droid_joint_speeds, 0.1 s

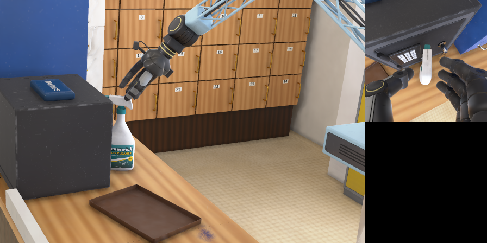R joints -30 47 2 82 46 26 19, 803 547 288, 26 54 -80, 90 -44 0, 51, tips 0 -38 175, 30 36 178, 0 36 178, -30 36 178. Torso joints 697. Camera -1023 1377 888, 82 -47 -33, -47 -88 8

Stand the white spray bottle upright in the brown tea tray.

[-0.03, 0.14, 0.00, -0.14, -0.01, -0.02, 0.03, 0.69, 0.000, 0.000, 0.000, 0.000, 0.027, -0.003, 0.000, 0.027, -0.003, 0.000, 0.027, -0.003, 0.000]
